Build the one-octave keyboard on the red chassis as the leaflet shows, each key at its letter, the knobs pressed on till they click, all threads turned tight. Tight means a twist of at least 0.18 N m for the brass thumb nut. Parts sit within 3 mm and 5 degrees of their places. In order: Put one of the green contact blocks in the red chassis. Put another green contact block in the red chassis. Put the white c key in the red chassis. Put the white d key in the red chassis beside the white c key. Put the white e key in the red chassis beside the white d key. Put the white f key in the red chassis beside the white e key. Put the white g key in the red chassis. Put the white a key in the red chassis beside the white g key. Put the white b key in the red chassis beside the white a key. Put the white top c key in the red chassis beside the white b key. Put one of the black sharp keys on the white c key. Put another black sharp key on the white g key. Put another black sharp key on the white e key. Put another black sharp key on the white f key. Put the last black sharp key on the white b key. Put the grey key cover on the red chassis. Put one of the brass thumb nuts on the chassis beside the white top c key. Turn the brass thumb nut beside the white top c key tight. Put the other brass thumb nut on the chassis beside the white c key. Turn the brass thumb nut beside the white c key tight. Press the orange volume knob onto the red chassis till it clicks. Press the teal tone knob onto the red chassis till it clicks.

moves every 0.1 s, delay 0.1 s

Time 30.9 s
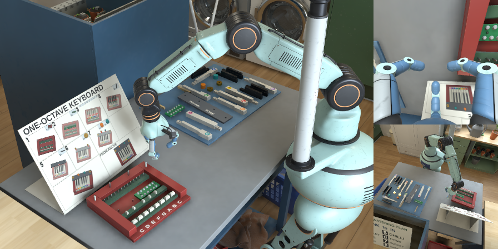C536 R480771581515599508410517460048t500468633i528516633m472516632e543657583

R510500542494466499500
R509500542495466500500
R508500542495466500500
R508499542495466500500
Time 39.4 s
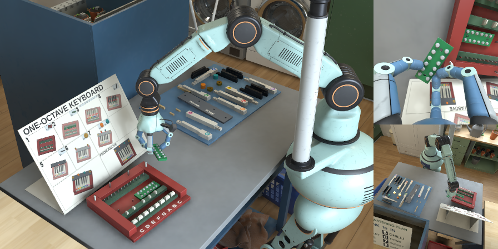C536 R471769569504599486406499465021t500465635i504507632m489507630e542659583

R483500454498534494500
R482500454498534494500
R481500455498534494500
R480500454498534493500
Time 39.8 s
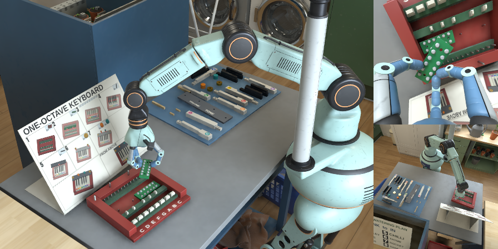C536 R463769549505598482401508515021t500465635i504507632m489507630e537668573

R481502456499532493500
R481505459499531493500
R484510467499526495500
R489518478499517497500
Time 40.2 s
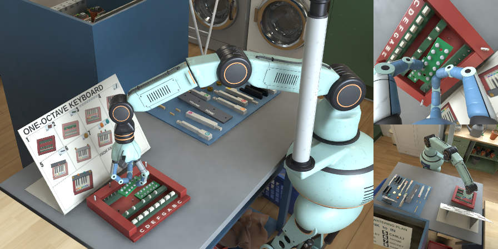C536 R456772532506597478419518556021t500465635i504507632m489507630e533684564

R494519489499509498500
R497514496
R499507499
R500502500500500501500
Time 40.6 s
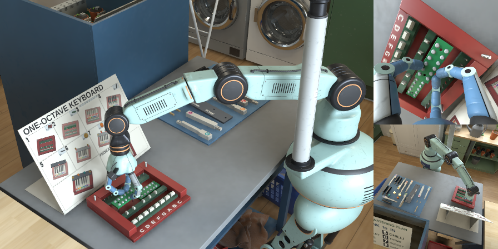C536 R454778529506597477424520562021t500465635i504507632m489507630e532693562

hold
hold
hold
R500502500500500501500
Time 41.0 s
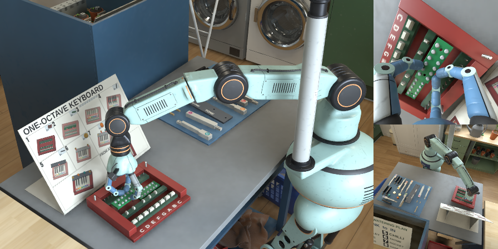C536 R454778529506597477424519562021t500465635i504507632m489507630e532692562

R500503500500501502500
R500503500500501502500
R500503500
R500505500
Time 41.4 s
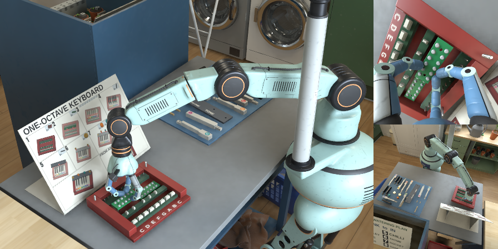C536 R454779529503597477424517563021t500465635i504507632m489507630e532690563

R500508500
R500509500
R500508500
R499505500
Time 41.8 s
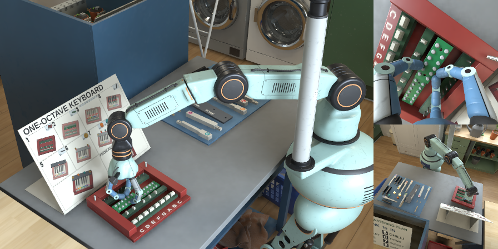C536 R454783529504597477424517563021t500465635i504507632m489507630e532692562

R500503500
R500502500
hold
hold
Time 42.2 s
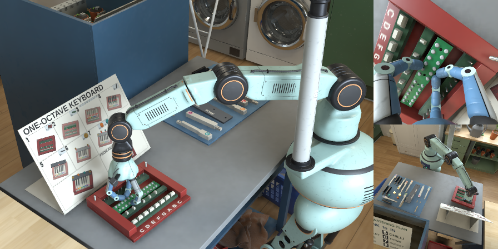C536 R454783529503597478424517563021t500465635i504507632m489507630e532693562

Rt500505498i500497500m499498500
Rt500501500i499500500m500501500
Rt500498503i502501500m498501500
Rt500495505i504502500m496502500
Rt500493508i514507500m486508501
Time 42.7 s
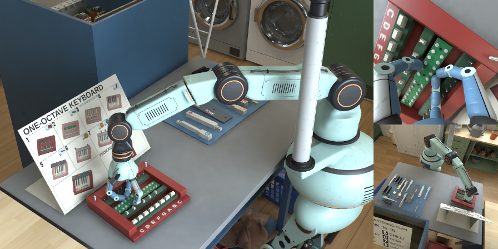C536 R454783529503597478424517563023t500464637i505507632m489506629e532693562

Rt500496506i521509500m481511502
Rm480513503
Rt500495502m483512503
Rt500496500i505501500m488510503
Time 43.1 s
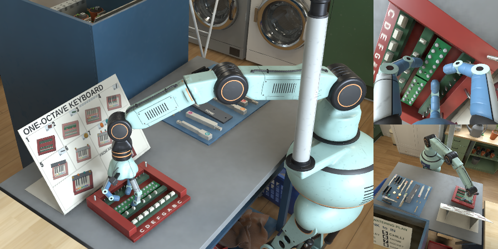C536 R454782529503597477424517563048t500463642i524515632m473513630e532693562

R500505500t500496499
Rt500497498m493508503
Rm494508503
R500503502t500495500m495507504
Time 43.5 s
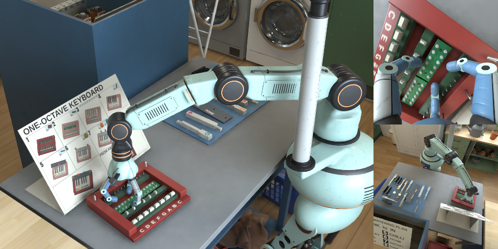C536 R454782528503597478424517563054t500461640i527516632m470516631e532693562

R500500502t500501500m499504503
R499492502t500507497m502500502
R499482502t500510493m503499501
R500475501t500508495i497498499m507496498
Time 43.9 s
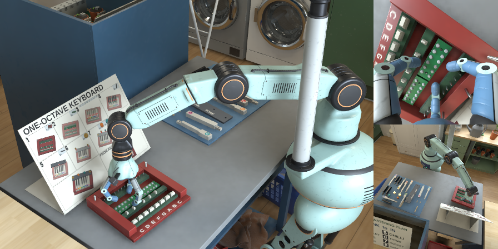C536 R454780529503597478424517563052t500464638i527516632m470517633e532689563

R501474500t500506497i494496498m509495497
R500477499t500505498i492496496m508495496
R500484499t500499499i502501501m498501501
R500492500i505503502m495503502
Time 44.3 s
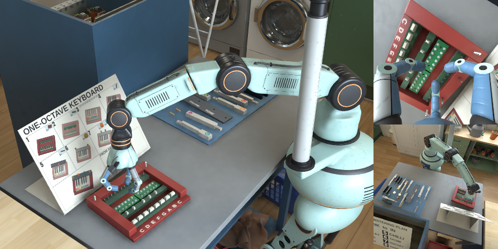C536 R454770529503597477424517563036t500472633i521512630m478512630e533684563

Rt500497500
hold
hold
Rm499501501
Rt500494505i506503506m495503506
